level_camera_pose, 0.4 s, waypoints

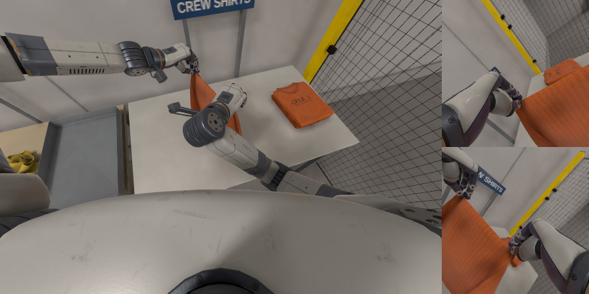R 32 378 361, 22 85 48, 36 -53 77, 0, tips 14 40 124, 22 50 126, 5 51 126, -13 47 122, -28 49 109. L -100 379 532, 40 85 33, -65 52 -55, 0, tips 15 -38 124, 22 -50 126, 8 -50 126, -13 -47 121, -28 -49 110. Base. Head 0 63. Camera 1626, 0 89 45, 100 0 0
R508594340522585548536447577000t500500500i500500500m500500500r500500500l500500500 L475595383540585533435552445000t500500500i500500500m500500500r500500500l500500500 B500500500 E500500

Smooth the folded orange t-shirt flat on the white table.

Rt506536481i496479490m499489494l500501500 L476595383540585533435552445000t504467484i497522489m497511493 B458623469 E499499
